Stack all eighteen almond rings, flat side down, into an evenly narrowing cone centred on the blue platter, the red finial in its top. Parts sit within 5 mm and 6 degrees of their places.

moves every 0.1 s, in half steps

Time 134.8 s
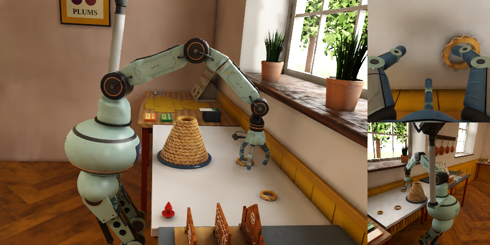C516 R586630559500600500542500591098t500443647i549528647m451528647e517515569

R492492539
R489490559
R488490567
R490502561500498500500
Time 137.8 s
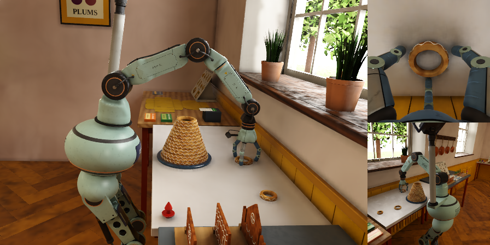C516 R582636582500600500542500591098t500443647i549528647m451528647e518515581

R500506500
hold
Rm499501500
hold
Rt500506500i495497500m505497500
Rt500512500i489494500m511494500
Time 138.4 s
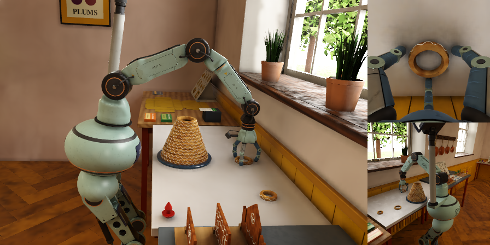C516 R582636582501600500542499591097t500444647i549528647m451528646e518515581

hold
Rt500509500i489494500m511494500
Rt500511500i489494500m511494500
Rt500501500i498499500m502499500
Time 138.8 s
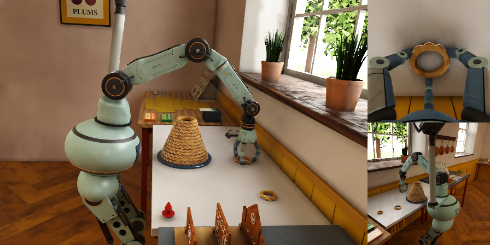C516 R582636582501600500542499591078t500454647i542524647m459523646e518515581

Rt500505499i492495499m507496499
R498504500500500502500t500509498i487492498m513492498
Rt500511497i484491497m515491497
hold
R498504500
Ri486491498
Rt500510499
R498500500
R498484500
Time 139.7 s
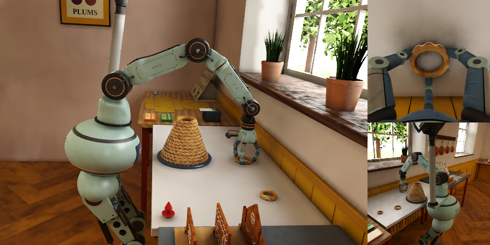C516 R582636582500600500542500591076t500455646i541524647m460523646e518515581

R496462500
R488436499
R476420500
R458416500
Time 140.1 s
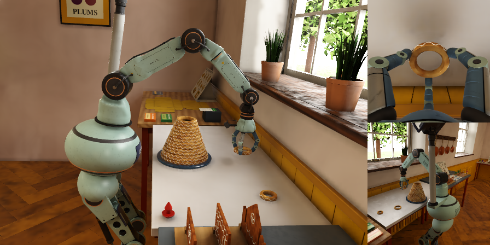C516 R578621581500600500542500591076t500454646i542523647m460523646e512505581

R444418503
R436418502
R434418502
R434420502
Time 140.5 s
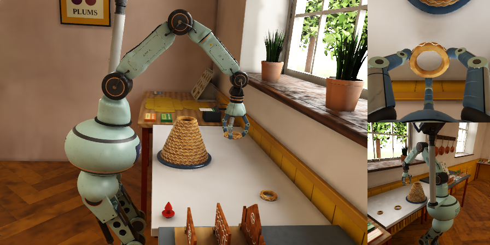C516 R564603582501600500542500591076t500454646i542523647m460523646e498488581

R434420502
R434420502
R432424502
R424430501
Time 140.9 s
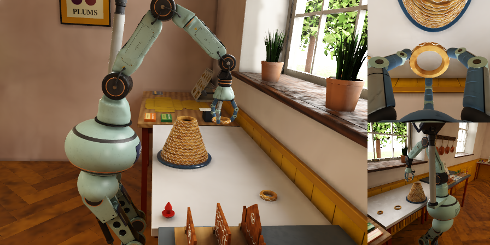C516 R549587582501600500542500591076t500454646i542523647m460523646e480475581

R415442502
R405460502
R401478503
R397490503
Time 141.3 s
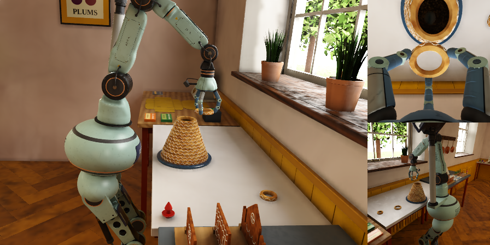C516 R528579583501600500542500591076t500454646i542523647m460523646e460466581

R399500503
R417518503
R438536502
R468540501
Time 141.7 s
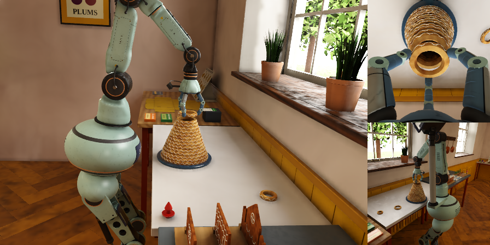C516 R512584583500600500542500591076t500454646i542523647m460523646e447463581

R490534499500502502500
R498520500
hold
hold
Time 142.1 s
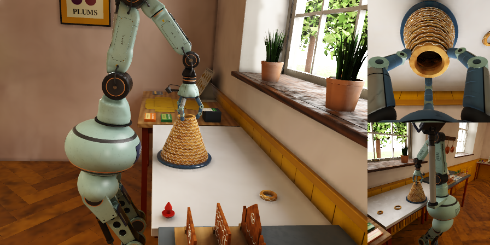C516 R512588583500600500542500591076t500454647i542523647m460522646e450464581

hold
Rt500508499i489494499m510494499
Rt500503500i496498500m503498500
Rt500499500i501501500m499501500
Rt500497500i503501500m497502500
Rt500495500i504502500m496502500
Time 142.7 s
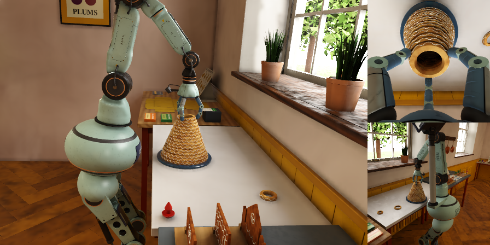C516 R512588583500600500542500591082t500452647i544525647m458524646e450464581

Rt500494500i504503500m496503500
Rt500497500i501501500m497502500
hold
R500496500i499500500
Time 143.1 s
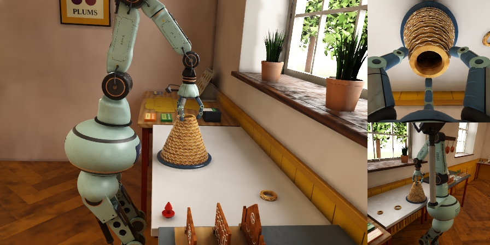C516 R512588583500600500542500591089t500448647i546526647m455526646e450464581

R500478500
R499458508
R497450536
R494456568
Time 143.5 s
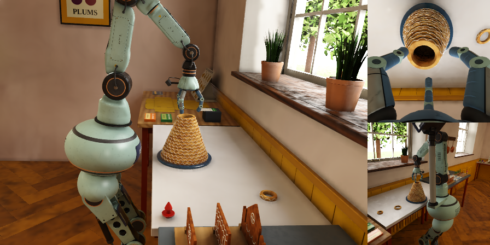C516 R511579588500600500542500591088t500448647i545526647m455526646e444463581

R494478592
R493498602
R490516608
R491530604
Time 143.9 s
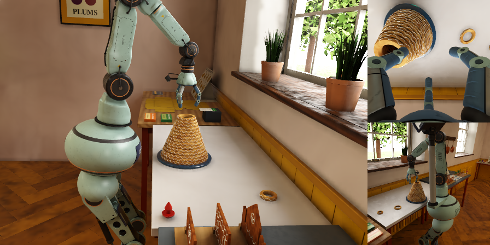C516 R509579610500600499542501591088t500448647i545526647m455526646e446463581

R491548600
R492562594
R492572584
R493578578
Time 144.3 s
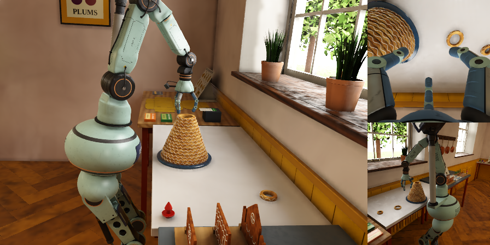C516 R507593630500600499542501591089t500448647i545526647m455526646e459466591

R493580576
R493580576
R493582578
R493582574
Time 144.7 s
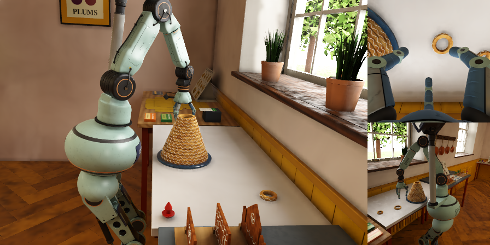C516 R506610646499600500542501591089t500448647i545526647m455526646e472475607

R494584564
R493588554
R495578534
R499562516
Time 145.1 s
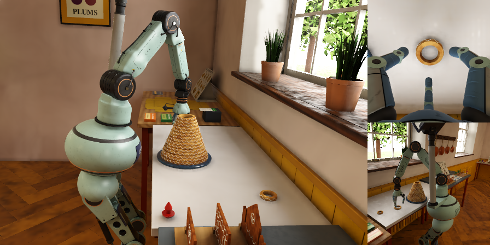C516 R505627656499600500542500591089t500448647i545526647m455526646e481487621

R499534506
R500512500
hold
hold
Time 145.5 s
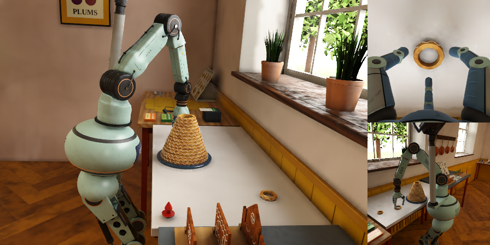C516 R505630657499600501542500591089t500448647i545526647m455526646e483490624

hold
R500504500
R498508500
R500510500
R500510500
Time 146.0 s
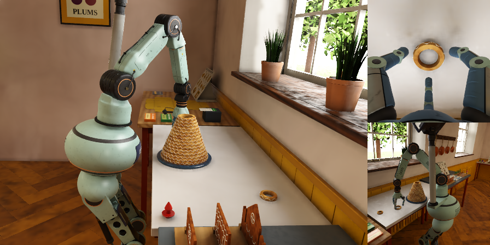C516 R505632657500600501542500591089t500448647i545526647m455526646e484491625

R500510500
R498510500
R500510500
R500510500
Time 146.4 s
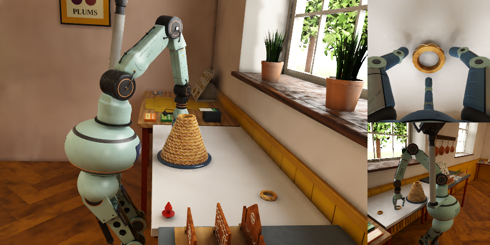C516 R504634657499600501542500591089t500448647i545526647m455526646e485492626

R500510500
R500510500
R500510500
R500508500
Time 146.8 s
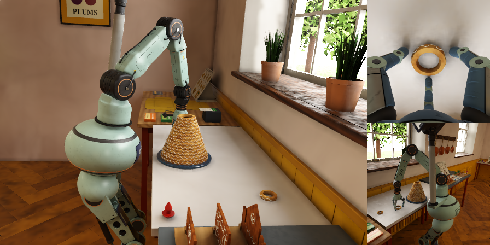C516 R505636657500600501542500591089t500448647i545526647m455526646e486494627

R500506500
hold
hold
Rt500512500i490494500m511494501
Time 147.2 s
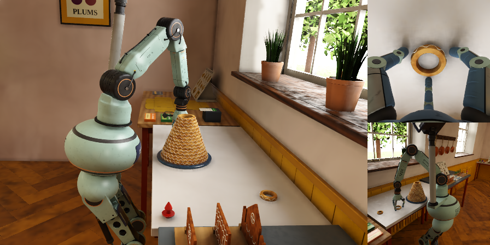C516 R505636657500600501542499591088t500448647i545526647m455526646e486494627

hold
Rt500512500i490494500
Rt500512500i490494500m511494500
Rt500499500i501500500m511494500
